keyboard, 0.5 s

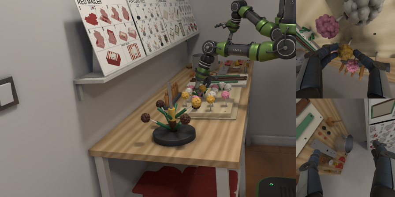R 486 199 1961, -44 52 73, -26 -86 44, 126, tips 0 -75 146, 12 74 147, -12 74 147. L 244 412 1451, 4 85 53, -75 38 -55, 36, tips 0 27 145, 12 -26 147, -12 -26 147. Base. Camera 507, -4 29 96, 99 12 0

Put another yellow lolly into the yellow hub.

L> r1 x19 thumb 0 -10 -3 index 0 8 -2 middle 0 8 -2
